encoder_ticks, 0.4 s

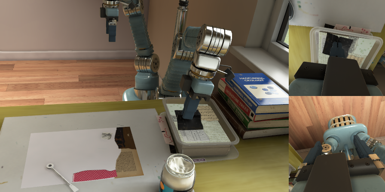R joints -46 23 20 64 -17 112 62, 307 57 881, 0 0 -100, 0 -100 0, 94. L joints 78 -1 1 53 3 107 -81, 153 634 846, 13 -1 -99, -9 -100 0, 2. Torso joints 185. Camera 459 1265 1295, -23 -83 -51, -97 22 8
1520,2309,2272,2774,1856,3326,2753,94,2931,2039,2065,2654,2083,3263,1122,2,185

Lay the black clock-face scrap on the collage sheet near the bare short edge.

1520,2309,2272,2774,1856,3326,2753,94,2800,2084,2162,2623,2001,3233,1326,4,185
